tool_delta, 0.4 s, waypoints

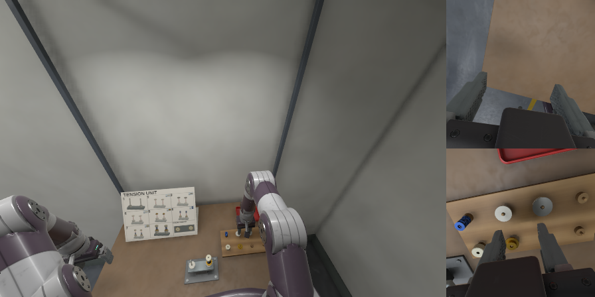R 121 871 442, 0 100 -1, 100 1 10, 48. L -515 721 240, 0 100 0, 97 0 23, 94. Base. Camera 959, 0 56 83, 100 0 0

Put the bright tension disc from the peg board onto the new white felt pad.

R519542538499501500500 L500500500 B500500500
